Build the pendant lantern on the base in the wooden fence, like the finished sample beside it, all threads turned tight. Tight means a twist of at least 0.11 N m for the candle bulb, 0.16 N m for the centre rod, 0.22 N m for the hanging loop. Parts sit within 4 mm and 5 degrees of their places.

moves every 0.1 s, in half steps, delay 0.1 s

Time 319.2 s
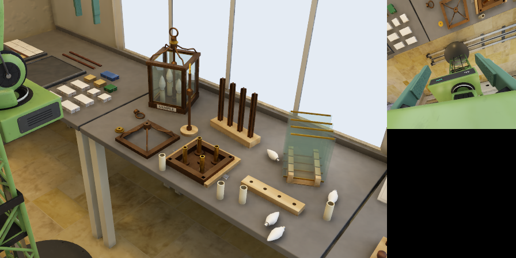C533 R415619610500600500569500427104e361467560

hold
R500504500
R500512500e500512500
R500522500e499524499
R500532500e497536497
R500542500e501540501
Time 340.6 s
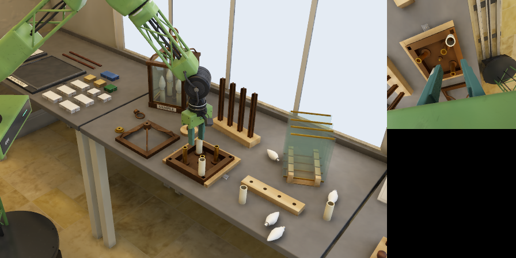C533 R511723568500600500424500435047e433575576

R520526469499548499500
R513532482500530500500
R506532489500514500500
R503520497
hold
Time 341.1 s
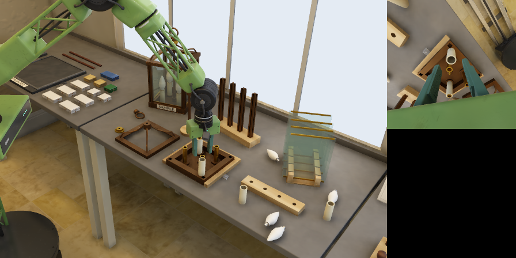C533 R515730560500600500405500468046e438582572

R500498500
hold
hold
hold
hold
hold
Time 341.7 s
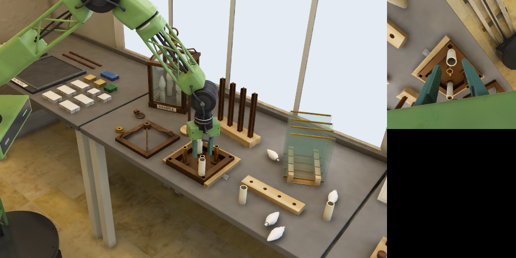C533 R516731560500600500405500468046e438582572

R500514500
R499528499501502499500
R500540497
R499540499
R501534501
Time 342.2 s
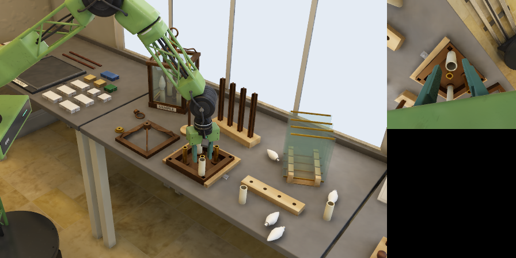C533 R515737560501600501405501469046e440585571

R500522500
R500508500
R500504500
R500502500500500500475
hold
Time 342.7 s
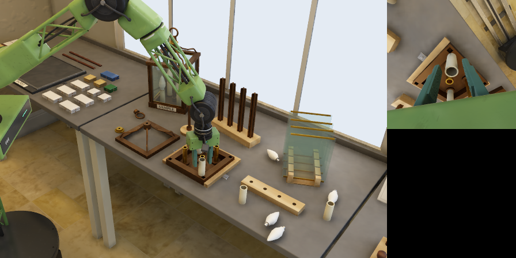C533 R516741560500600500405501469046e443588570

hold
hold
hold
hold
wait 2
R499482501
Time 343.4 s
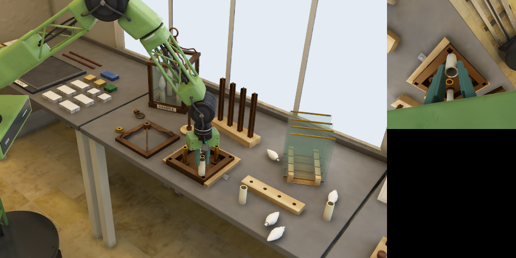C533 R516741560500600500405501469025e443588570

R493462501500498500500
R473446501500490500500
R453444503500482500500
R439450517500472500500
R436458534499464501500
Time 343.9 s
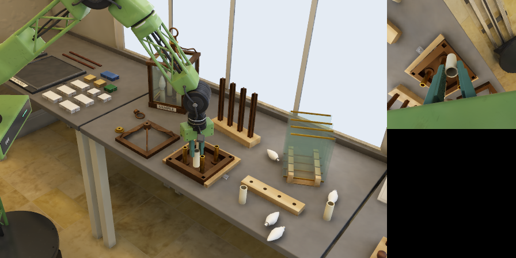C533 R509730561501600500408501460025e436579571

R454462561499460501500
R473462584501458501500
R488476589501462501500
R497494575500470500500
R499516548500482500500
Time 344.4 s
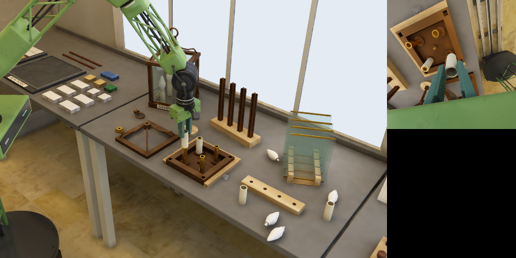C533 R500721579500600500428501430025e427568582

R501526524501492501500
R501520507
R501508501501498499500
hold
R500498500500500500500
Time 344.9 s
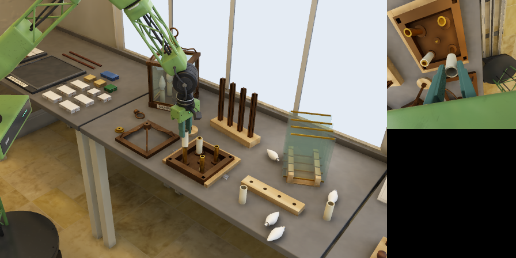C533 R500725584501600501433501426025e430570586

hold
hold
hold
hold
R499504499
R499510499
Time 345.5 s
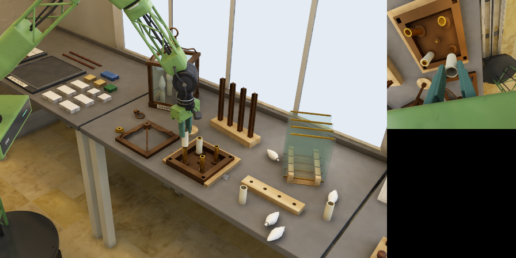C533 R500725584500600501433501426025e429570586

R500512500
R500512500
R500510500
R500510500
R500508500
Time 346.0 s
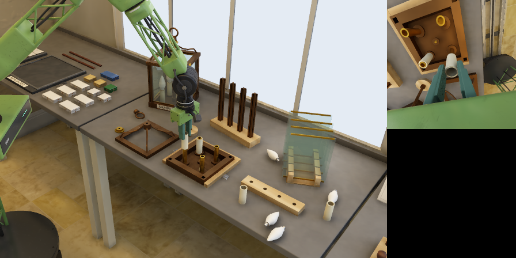C533 R500728584500600501433501426025e431571586

hold
R500500500
hold
R500502500
R500516500
R500532500
R500546500
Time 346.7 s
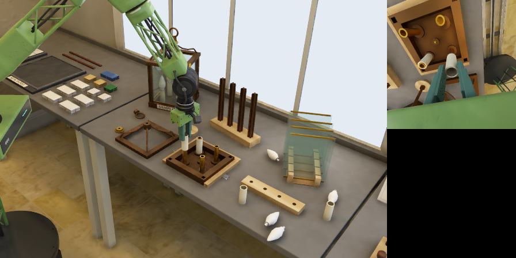C533 R500730584500600501433501426025e432573586

R500550500
R500548500
R501540501
R500528500
R500518500
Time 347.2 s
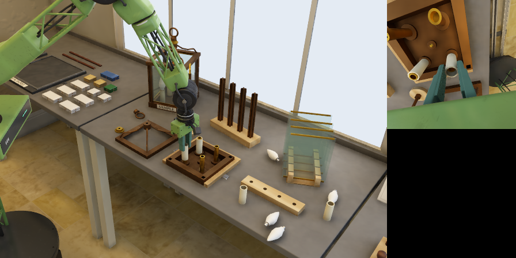C533 R500742584500600501433501426025e439581586

R500510500
R500502500500500500513
hold
hold
hold
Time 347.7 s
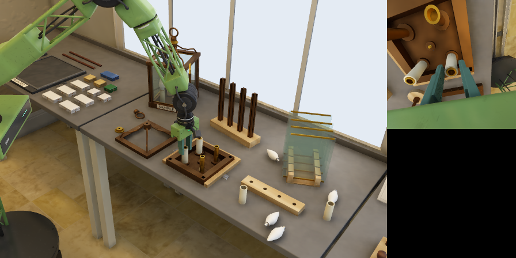C533 R500745584500600501433501426038e440582586

hold
hold
R500480500
R503460497500500500508
R513448485500502500500
R530454468500504500500
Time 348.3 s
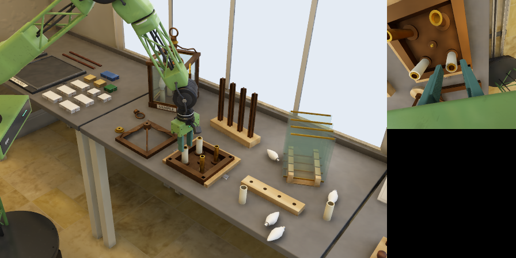C533 R500739584500600501433501426038e438580586

R556462440500508500500
R577472418500512500500
R588486407500512500500
R589494406499512499500
R589496406499512499500
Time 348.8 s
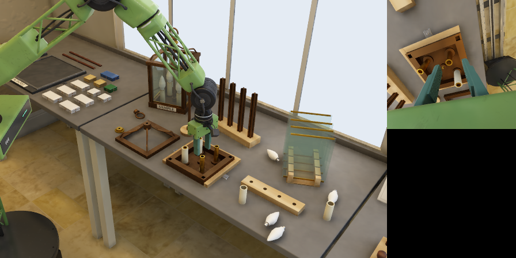C533 R518731565500600501427501432046e439582575

R591498404500512500500
R591502404500514500500
R589508406499514499500
R584516414499512499500
R574524424499510499500
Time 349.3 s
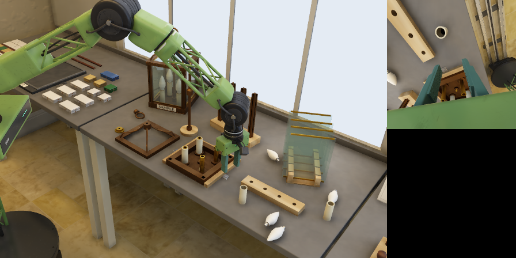C533 R542731539500600501419500441046e448599560

R552532447499506499500
R527532471
R510520490499502499500
hold
hold
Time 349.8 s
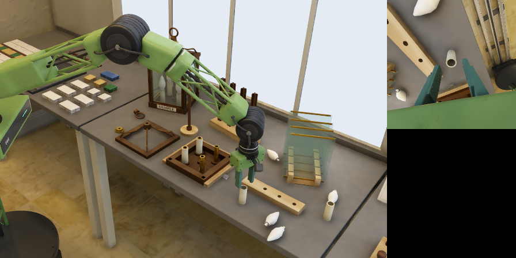C533 R551738529500600500416500445046e455615553

hold
hold
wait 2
R500514500
R500528500
R501540501
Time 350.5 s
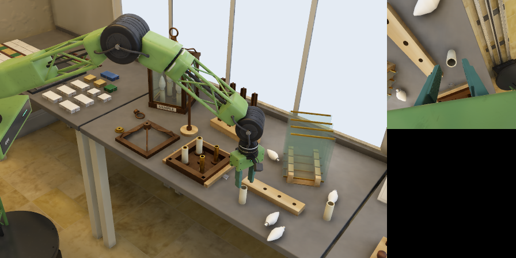C533 R551739529500600500416500445046e455615553

R500540503
R499532501
R500522500
hold
R500504500
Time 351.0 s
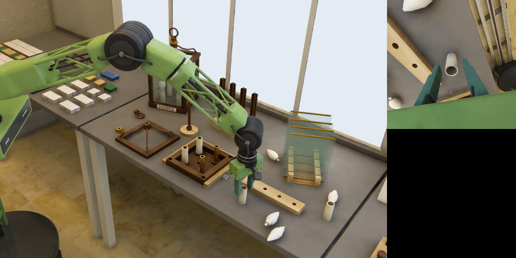C533 R551747529500600500416500445046e458620553

R500500500500500500476
hold
hold
hold
hold
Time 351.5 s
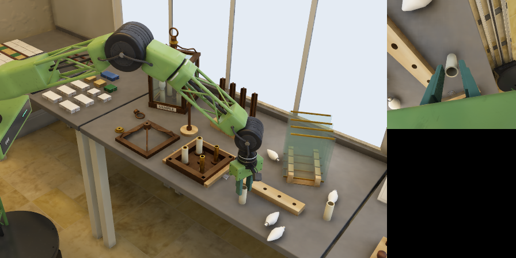C533 R551748529500600500416500445026e458621553

hold
R500500500500500500496
hold
hold
R497482503
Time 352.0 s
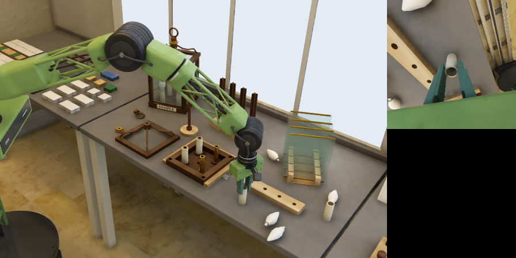C533 R551748529500600500416500445025e458621553

R496462510500498500500
R487444538500494500500
R476442565500490500500
R467440590500488500500
R461444601500488500500
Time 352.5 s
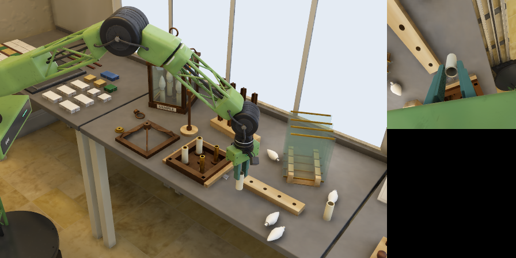C533 R548736539501600500419501441025e454610558

R460454608501486501500
R460458611501486501500
R460460611500486500500
R460464611500486500500
R463476603501486501500
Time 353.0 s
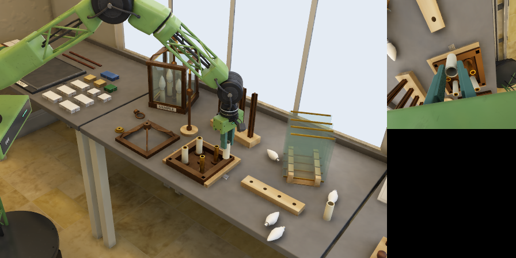C533 R537724569501600500428501431025e446592576

R467492590501488501500
R476508562501492501500
R487518535500494500500
R496516513
hold
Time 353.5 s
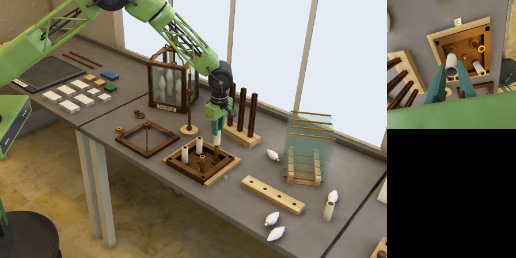C533 R531725586501600500434501425025e442586588

hold
R501500499
hold
R500500500
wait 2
R500502500
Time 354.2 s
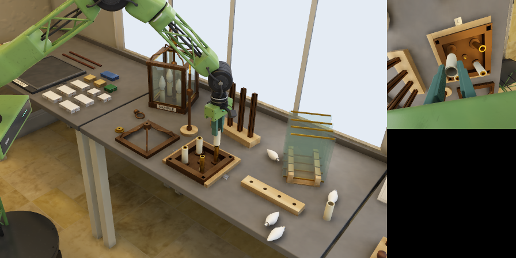C533 R531725586501600500434501425025e443586588

R500508500
R501512499
R501512499
R500510500
R500512500
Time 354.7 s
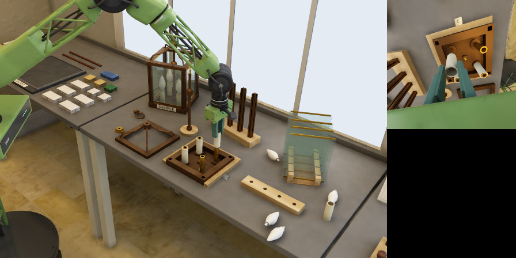C533 R531727586501600500434501425025e444587588

R500510500
R500506500
hold
hold
R500516500
R500534500
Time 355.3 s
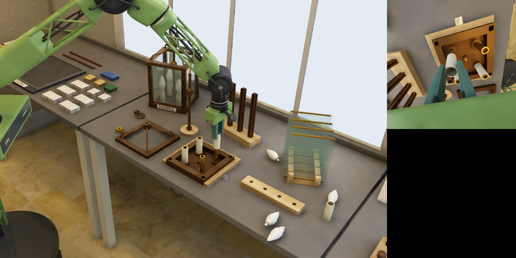C533 R531729586501600500434501425025e444588588

R500550500
R500552500
R500546500
R500540500
R500528500
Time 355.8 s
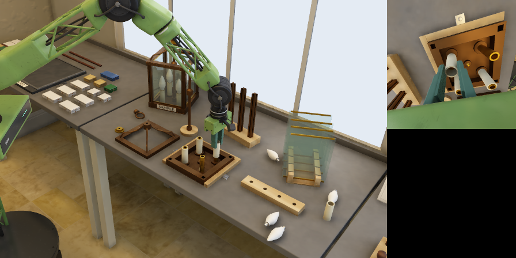C533 R531740586501600500434501425025e449595588

R500518500
R500508500
R500504500500500500513
R500500500
hold
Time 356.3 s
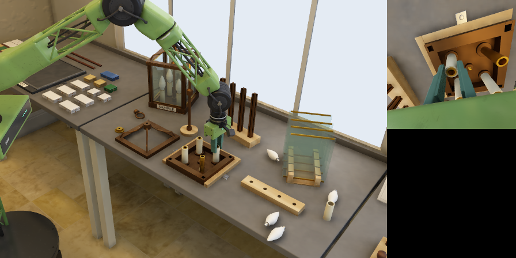C533 R531745586501600500434501425026e451598588

hold
hold
hold
R500480500
R500456500
R500428500
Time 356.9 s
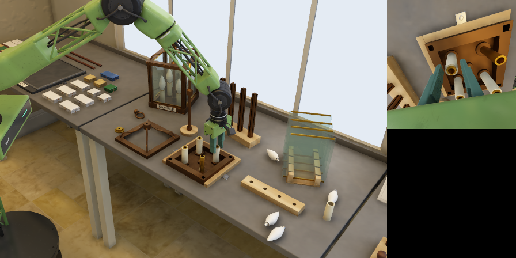C533 R531742586501600500434501425038e450597588

R500416500
R500426500
R500446500
R500476500
hold
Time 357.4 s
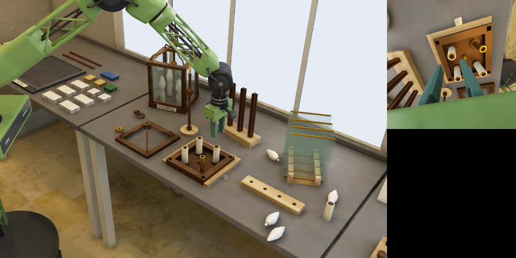C533 R531725586501600500434501425038e443586588

R500500500
hold
B501499500
B505495500
B514488499
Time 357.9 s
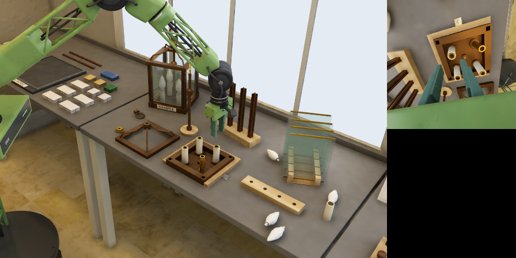C533 R531724586501600500434501425038e443586588

B524479499
B533470499
B540464499
B545460499
B547458499
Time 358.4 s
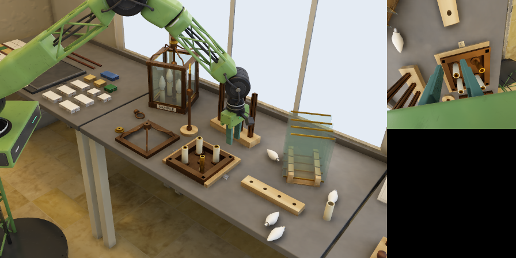C533 R547724571501600500434501425038e456586575

B547458499
B545461499
B541465499
B533470499
B525477499
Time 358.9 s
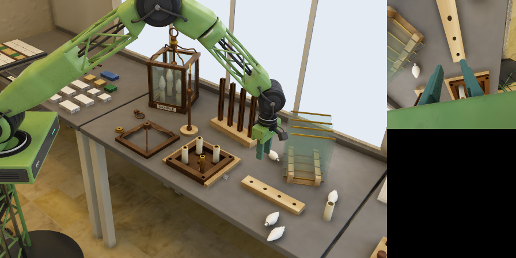C533 R571724549501600500433501426038e481586553

B516487499
hold
hold
hold
hold
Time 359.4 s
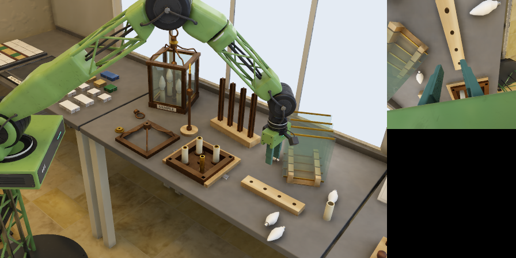C533 R576724544501600500433501426038e488586546

hold
hold
hold
R503500497500500500508
R514502489
R533504477
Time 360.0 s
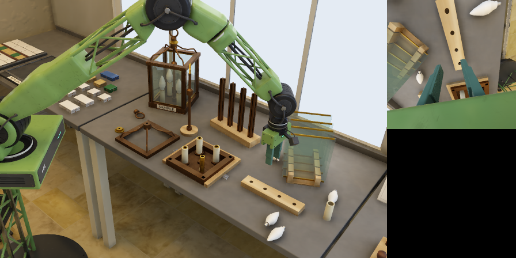C533 R577724543501600500433501426045e488586546

R557508459
R576510443
R588514432
R592512431
R588512435500498500500
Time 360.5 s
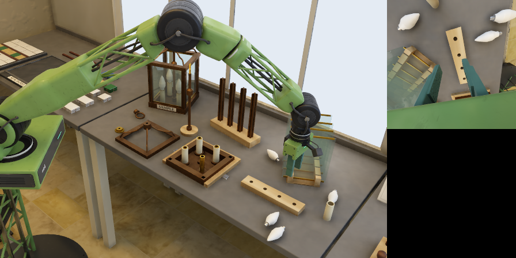C533 R595726529500600500433500426046e496599539

R582512438
R577514442
R572516448
R565526452
R557534459
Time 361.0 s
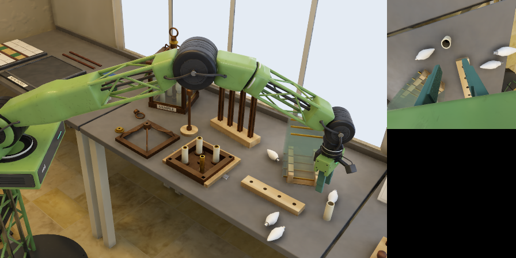C533 R616730514500600500434500425046e508623529

R539538471
R522534485
R509518495
hold
hold
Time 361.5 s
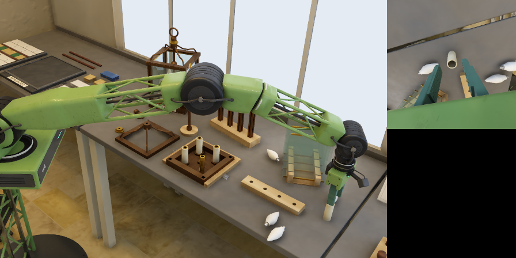C533 R623738508500600500434500425046e513641525

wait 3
R500500500
hold
hold
R496514504
R493530507
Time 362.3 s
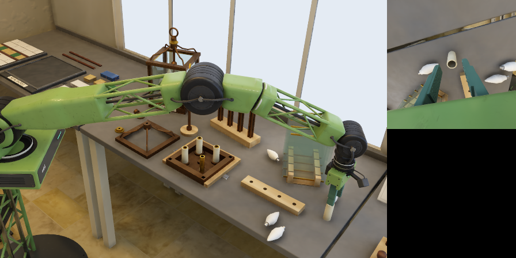C533 R623738508500600500434501425046e513641525

R496538507
R497538503
R499534501
R500526500
R500512500
